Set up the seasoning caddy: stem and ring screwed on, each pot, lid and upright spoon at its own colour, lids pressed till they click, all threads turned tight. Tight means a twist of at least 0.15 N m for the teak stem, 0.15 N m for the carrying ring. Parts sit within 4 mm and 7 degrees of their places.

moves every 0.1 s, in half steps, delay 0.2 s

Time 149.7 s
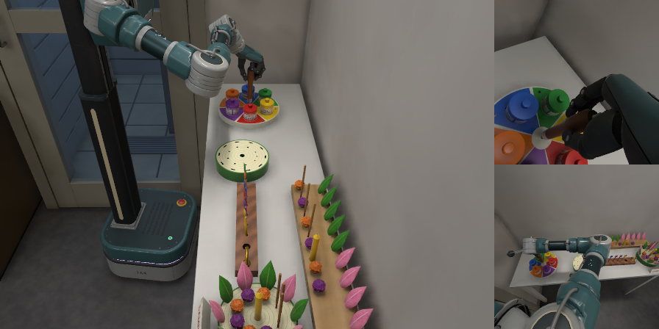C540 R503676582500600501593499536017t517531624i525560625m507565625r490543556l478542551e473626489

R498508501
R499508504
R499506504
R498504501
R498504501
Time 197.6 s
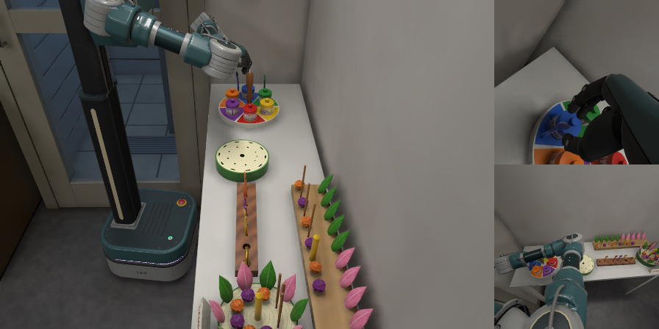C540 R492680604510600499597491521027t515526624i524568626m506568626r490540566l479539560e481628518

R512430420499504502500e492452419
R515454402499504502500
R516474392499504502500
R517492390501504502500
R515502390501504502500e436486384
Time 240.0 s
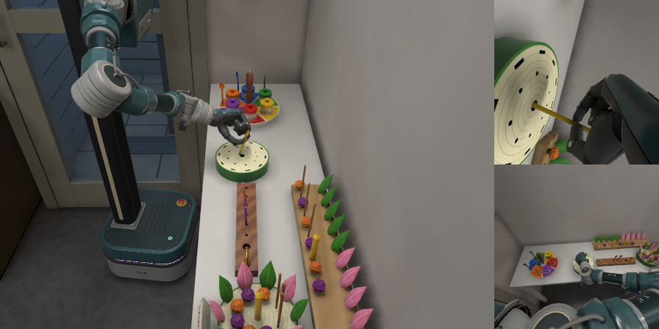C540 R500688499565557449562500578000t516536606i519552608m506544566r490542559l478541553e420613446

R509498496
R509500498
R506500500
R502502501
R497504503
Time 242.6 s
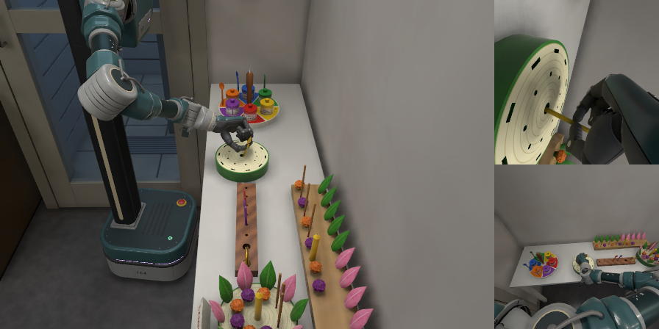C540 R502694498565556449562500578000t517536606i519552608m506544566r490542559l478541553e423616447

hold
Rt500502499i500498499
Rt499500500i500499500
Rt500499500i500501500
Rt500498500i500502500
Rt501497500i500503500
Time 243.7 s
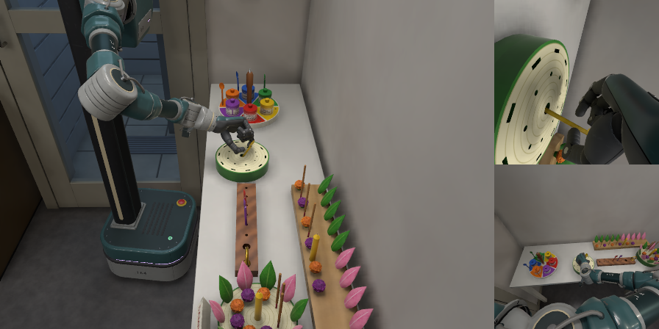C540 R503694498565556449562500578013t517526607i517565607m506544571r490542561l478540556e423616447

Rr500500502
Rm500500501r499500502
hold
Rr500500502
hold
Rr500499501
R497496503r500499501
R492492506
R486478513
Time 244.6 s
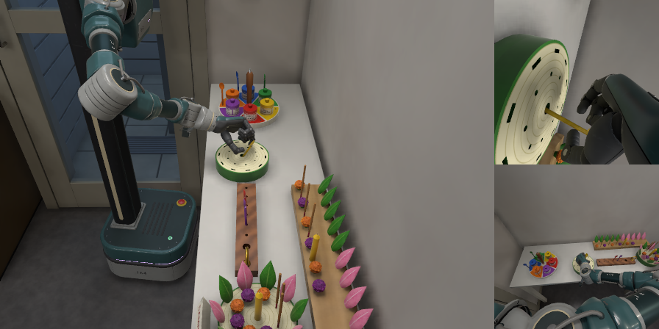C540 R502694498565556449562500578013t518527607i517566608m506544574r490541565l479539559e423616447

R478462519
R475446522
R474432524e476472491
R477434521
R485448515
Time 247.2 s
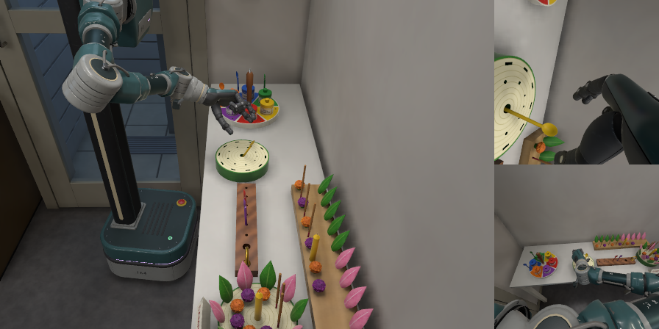C540 R495674504557562446569498572072t515505624i524592626m506593625r490540566l479539559e418609445

R509486498520530510500t500512500i500487500m500488500
R509488496520532510500t500509500i500488500m500488500
R509490496520532510500t500501500i500488500m500489500
R510492495518532509500t500501500i500490500m500495500e524488505
R510492493518532509500t500502500i500495500m500497500
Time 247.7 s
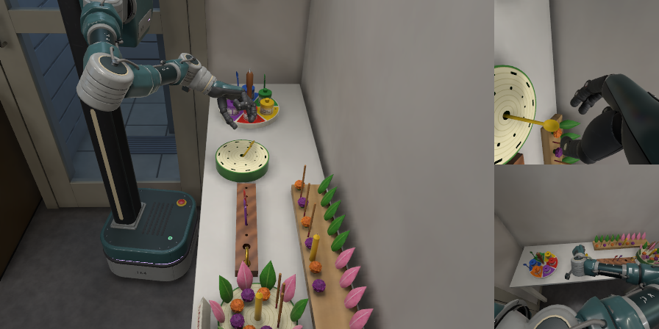C540 R497672503535576445587495549037t515523624i524577625m506574625r490540566l479539559e425608447

R510492495520530510500t500501500i499500500
R510496493520530510500t500505499i500499499m500496499r500500498l500500498
R510496493518530509500t500499500i501500500m501500500r500500501l500499500
R512496493518532509500t500503500i500498500m500499500r500500499l500499500
R513498491519532512500t500504499i500498500m500499500r500501498l500500498
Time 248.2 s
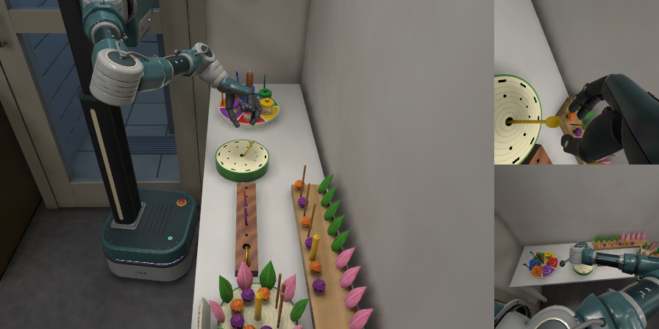C540 R499671501515586452597497525029t515525624i523570625m506568625r490540565l479539559e429607448

R511500491519530512500t500499500i500501500m500501500r500500501l500500501
R509498490520530510500t500498500i500500501m500501500
R509498490518532509500r500500502
R511500491518532509500i500499500
R511502491520530510500
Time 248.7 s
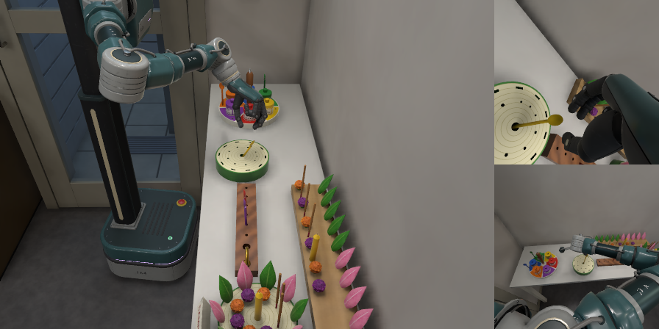C540 R502671499492595469600507493028t515526624i524569626m506568625r490540566l478539560e433606449

R509502490520530510500e504492501
R509502490518530509500
R509502492518530509500
R507504491520532510500
R507504490520532510500
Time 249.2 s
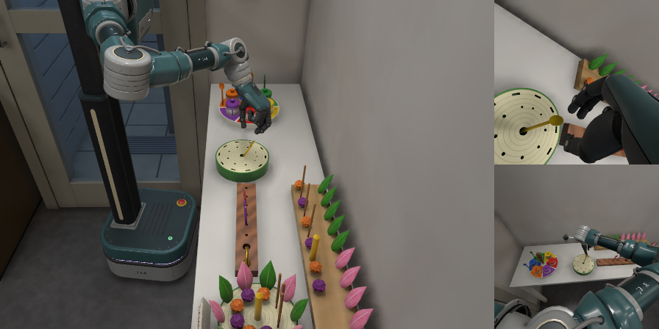C540 R504672496476597491593520468028t515525624i524568625m506568625r490541566l478539560e435605450

R507506490518530509500
R505508491518530509500
R501510496518528509500
R501508498516526509500
R500506500510520507500
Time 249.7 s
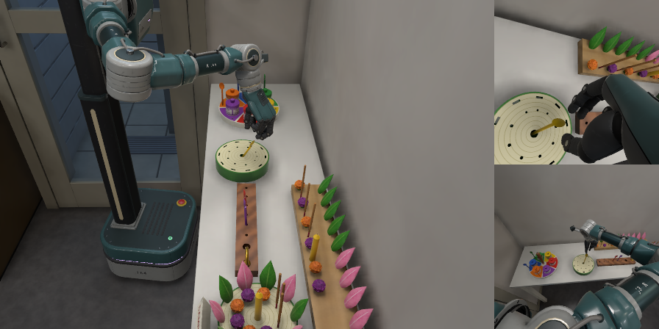C540 R506674495468594514579534450028t515525624i524568625m506568625r490541566l478539560e435606450

R498504501507514504500
R498502501
R498500501502502501500
hold
hold
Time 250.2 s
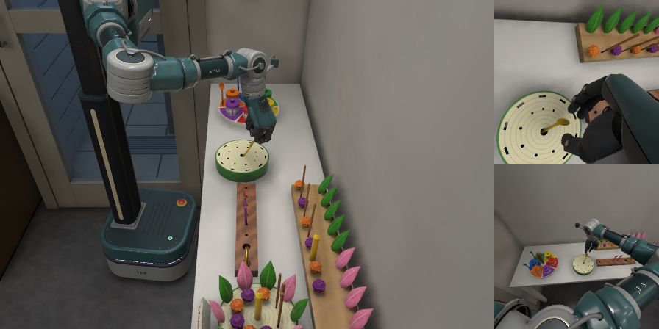C540 R506675495467590528568543441028t515525624i524568625m506568625r490541566l478539560e435607450

R507512498504490501500t500503500i500496500m500496500
R514526494508482502500t500504500i500495500
R507532498508486502500i500495500m500496500
R493530509t500503500i500495500m500496500
R487524511501498498500t500503500i500495500m500496500
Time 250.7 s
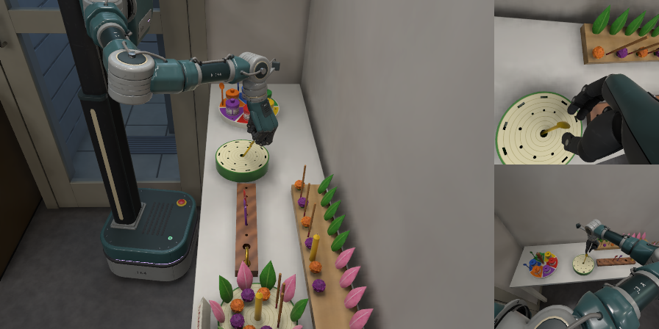C540 R508678494464589529571546447023t515527624i524565625m506566625r490541566l478539560e436608451

R489516509t500503500i500495500m500496500
R494508507t500503500i500495500m500495500
R497502503t500503500i500495500m500495500
Rt500503500i500494500m500495500
Rt499504500i500494500m500495500
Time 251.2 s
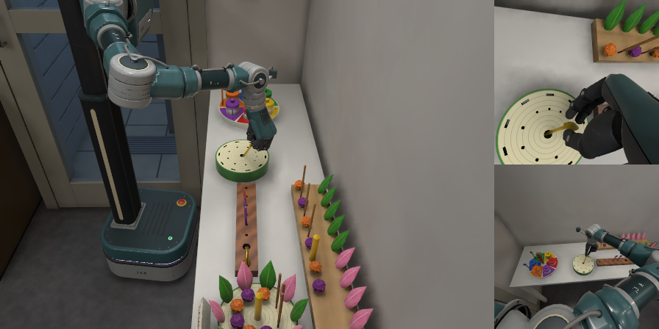C540 R506684495463588529573547450012t515532624i524558626m506560625r490541566l478539560e436610451

Rm500495500
Rt500504500m500496500
Rt501500500i499498499m500500499
Rt501506498i499496498m500498498r500500499l500501499
Rt501512496i498493497m500495497r500500497l501500497
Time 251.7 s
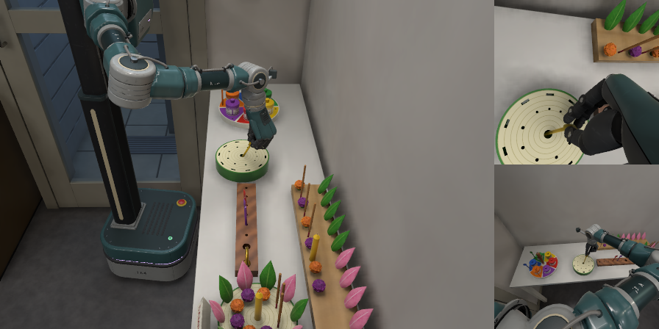C540 R506684495463588529573547450001t515536624i524551626m506552626r490541566l478539560e436610451

Rt501513496l501501497
Rt501509497i499495498m500496498r500500497
Rm499496498r500500497l501500497
Rl500500498
R499494502i498496499r500500497l500500498
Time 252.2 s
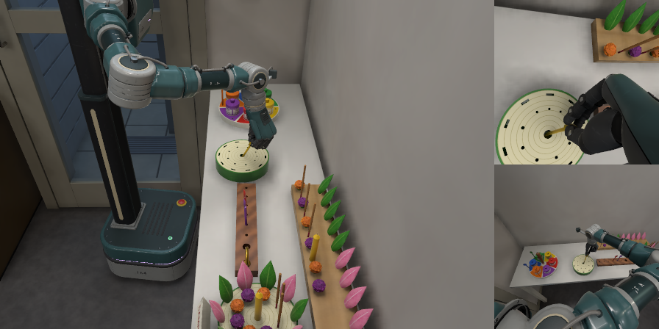C540 R506684495463588529573547450000t515537624i524549625m507552625r490541563l479540557e436610451

R502488499r500500497l500500498
R505482495
R507478496t500509497i499495498r500501497l500501498e506488502
R510472495
R510468493
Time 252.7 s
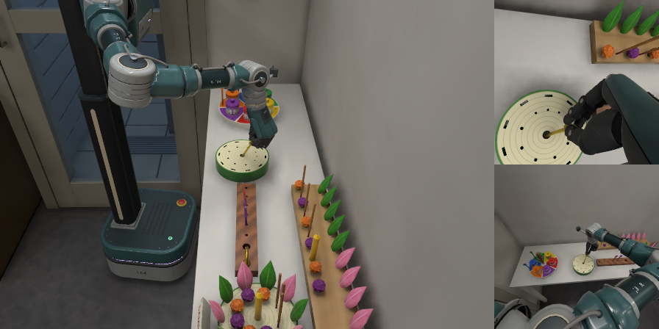C540 R507682494463588529573547450000t515537624i524550626m506552625r491540559l479539553e436610451

R509464492r499501499l500501499
R508460494
R505472497
Rt501510497m500495498r500501499l500501499
Ri498495498
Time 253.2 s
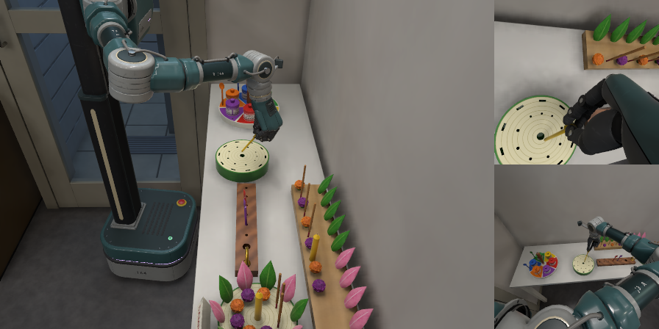C540 R510673492463588529573547450000t515537624i524549625m506552625r490542557l478541551e436606451

Rt501511496
R496502505498500499500t501512496m500494497
R496514513495500495500i498494498
R494526521491500489500
R488522521489500487500t501512496
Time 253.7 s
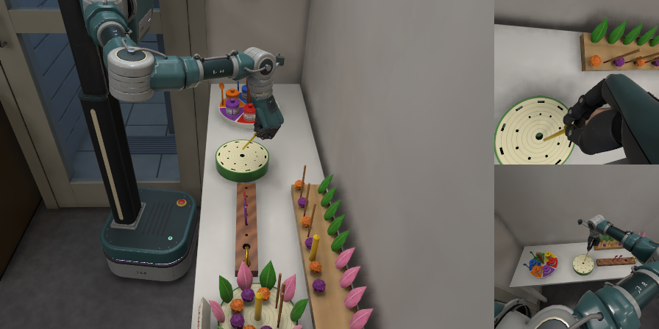C540 R510672492463588529573547450000t515538624i524549625m506552625r490543556l478542551e436606451

R482512518490500485500t501513496
R484510512
R490516507
R495518505
R497520503501500502500
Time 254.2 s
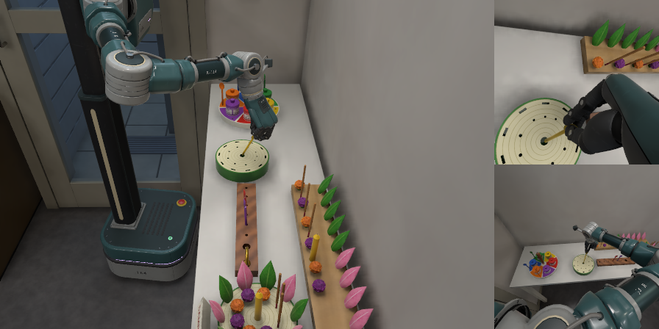C540 R508677496473594522577535447000t515538624i524549625m507552625r490543556l478542551e434608450

R498518501503500503500
R499514502503500503500
R499508502501500502500
hold
hold
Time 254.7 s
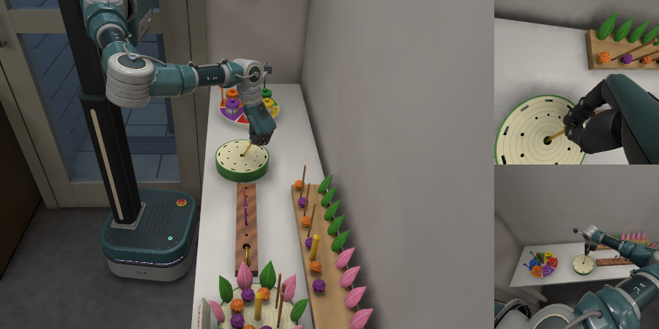C540 R507683496471593524576538448000t515538624i524549625m507552625r490543556l478542551e435610450

hold
Rt501507498i499497499m499496499
Rt500501500i500501500m500499500
Rt500499500m500501500
Rt500499499i500502500m500502499
Rt500499499i500504500m500503499
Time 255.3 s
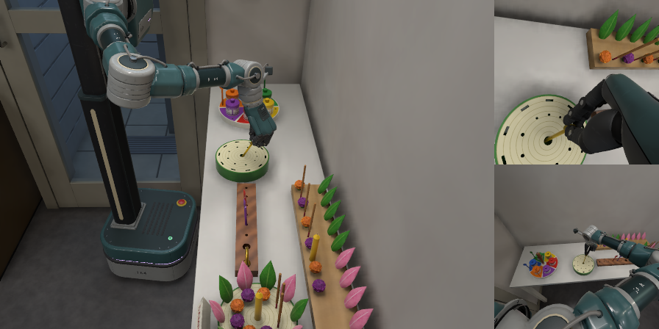C540 R507683496470592524576538448000t515537624i524549625m507552626r490543556l478542551e435610450

Rt501498500i501508502m500503500
Rt501492500i501517500m500509500r500500503l500498503
Rt501488500i501522500m500513500r500499504l500499503
Rt500491500i500516499m500511500r500498507l501498506
Rt500497501i500508500l501499503
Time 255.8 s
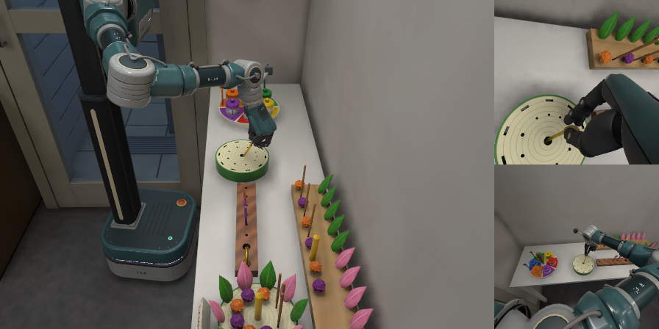C540 R507683496470592524576538448013t515530624i524557626m507560625r490543557l478541552e435610450

Rt500501500i500501500r500500504
Rr500500502l500500502
Rr500500502
Rm499500500
Rr500500502l500500502
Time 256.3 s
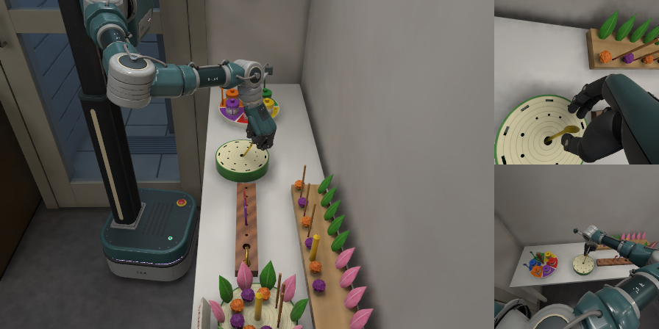C540 R507683496470592524576538448028t515525624i524568625m507569625r490541564l478540557e435610450

Rr500499501
hold
Rl501499501
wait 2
R498500501502496501500
R496500501504490501500
R494502500506484500500
R493504502508480500500
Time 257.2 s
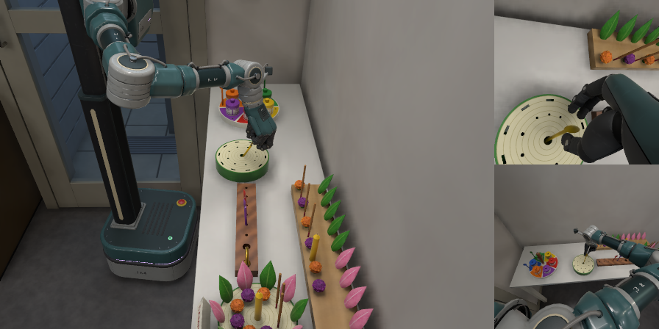C540 R507683496470592524577539450028t515526624i524568625m506569625r490540566l479539560e435610450

R494502500508482500500
R496502501506486502500
Re500496500
hold
hold
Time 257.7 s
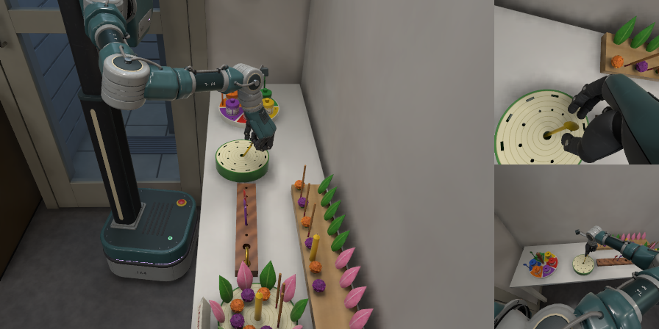C540 R506684496465590525583542464028t515526624i524568625m506569625r490540566l479539560e433610449

hold
R498500501t500502500i500497500m500498500
R496502501t500504500i500495500m500496500
Rm500496500
Rt500503500i500495500m500496500
Rt500503500i500495500m500496500
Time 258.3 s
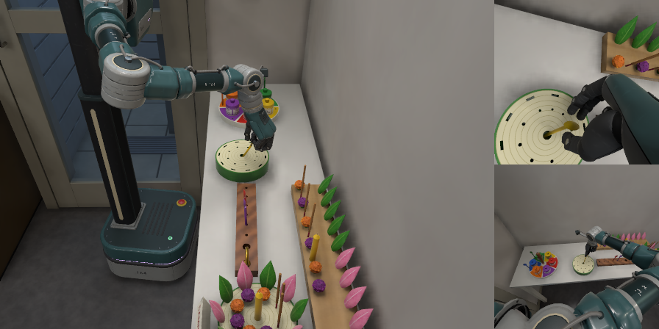C540 R506684496465590525583542464022t515528624i524565625m506566625r490540566l479539560e433609449

Rt499503500i500495500m500496500
Rt499503500i500495500m500496500
Rt500503500i500495500m500496500
Rt500504500i500495500m500496500
Rt500504500i500494500m500496500
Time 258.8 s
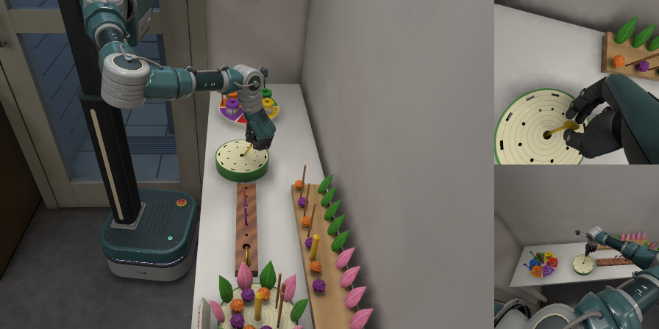C540 R506684496465590525583542464010t515533624i524557626m506559625r490540566l479539560e433609449

Rt500504500i500495500m500496500
Rt500504500m500496500
Rt500504500m500495500
Rt500502499i499497499m500499499
Rt501507497i498494498m500498498r500501498l500501498
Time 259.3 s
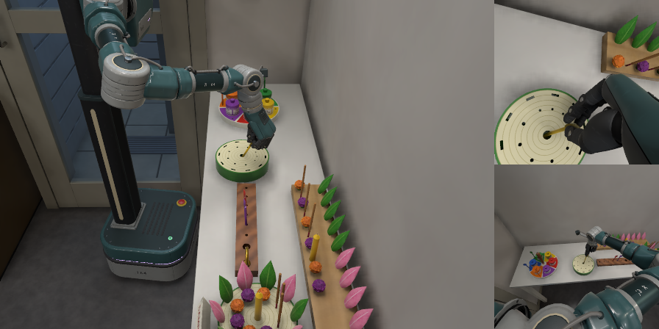C540 R506684496465590525583542464001t515537625i524552626m506554626r490540566l479539560e433609449

Rt501513495i498492497m500496497r500500497l501500497
Rt502514495m500495497r500500497l501500497
Ri498493497m500494497r500500497l501500497
Rt501510497i498495498m500496498
Rt500503499i499498499m500499499r500500501l500500501
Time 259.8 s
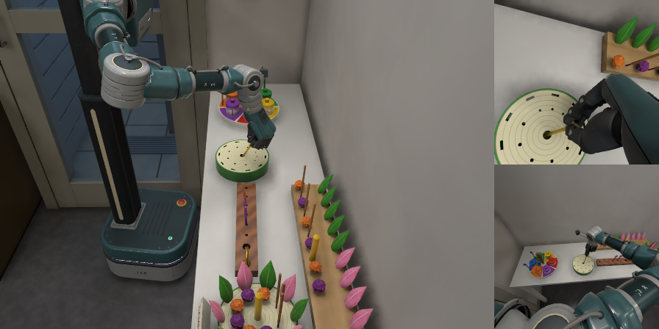C540 R506684496465590525583542464000t515538624i524550625m506554624r490540563l479539557e433609449

Rt500499500i500501500m500501500
Rt500499500i500501500m500502500
Rt500498500i500502500m500502500
Rt500498500i500502500m500503500
Rt500494500i500507500m500505500
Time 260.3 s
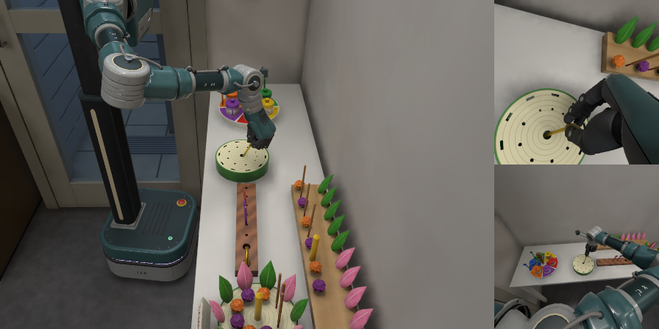C540 R506684496465590525583542464002t515537624i524551626m507555625r490540563l479539557e433609449

Rt500489500i500517500m500511500r500500501l500500501
Rt500486500i500517500m500513501r500500502l500500502
Rt501491500i500513500
hold
hold
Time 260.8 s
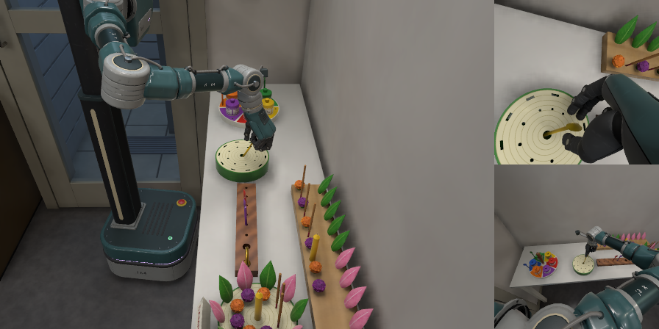C540 R506684496465590525583542464032t515523624i524570625m507569625r490540565l479539559e433609449

Rr500500501
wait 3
R499496502
R502488501
R505478497
R510468495
R510466493
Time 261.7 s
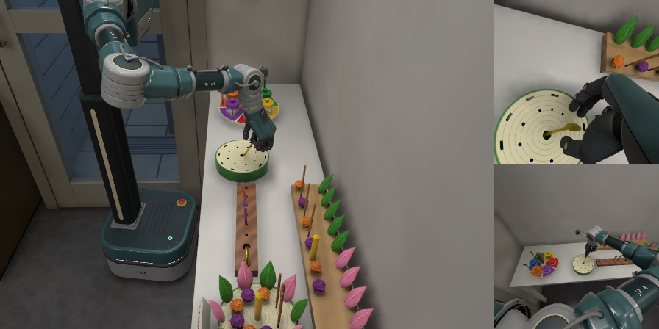C540 R506683495465590525583542464034t515522624i524572626m507571625r490540566l479539559e433609449

R507476496
hold
hold
hold
Ri500501501
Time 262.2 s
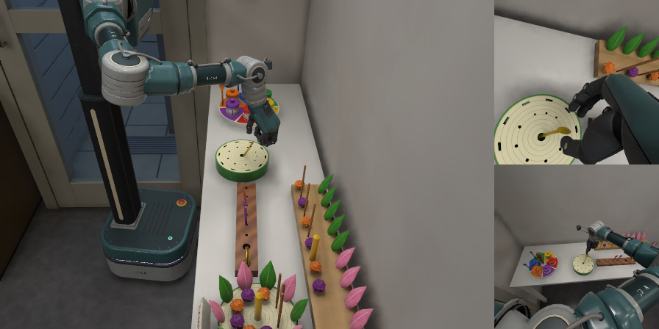C540 R508678494465590525583542464034t515522624i524572626m507571625r490540566l479539559e433608449

Rt500492502i499510502m499491495
Rt500480502i496522501m498478478
Rt500471499i496528498m499474459
Rt500475497i494523496m501483460
Rt500484497i495513497
Rm500500488
hold
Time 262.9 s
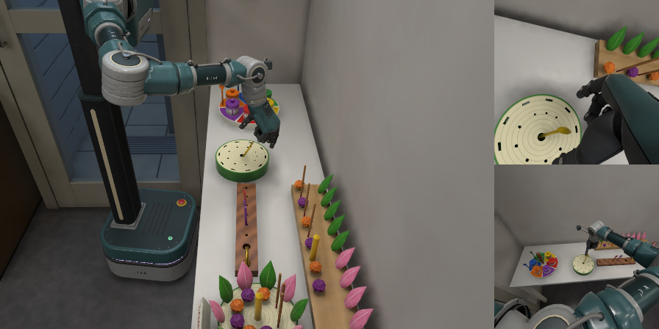C540 R508678494465590525583542464069t515490623i517605624m506543580r490540566l479539559e433608449

Ri499500500
hold
Rt500507502i500497501
R497502503t500512502i500492502
R495508503t500511501i500489501
R493510502t500511500i500488501
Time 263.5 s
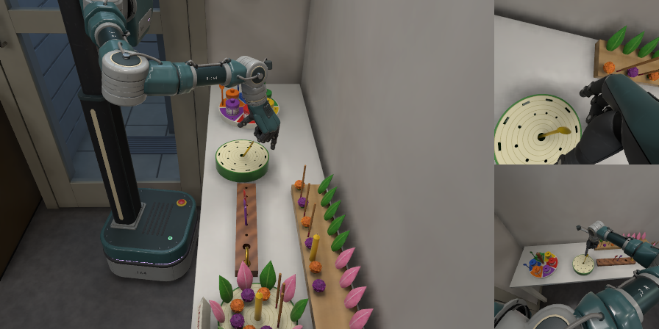C540 R508678494465590525583542464064t515494625i515602625m506543574r490540566l479539559e433608449

R493510502t500509500i500488500
R493508504505502497500t500510500i500488500
R493508502507504496500t500511500i500489500
R493508502t500510500i500489500
R495508505t500510500i500488500
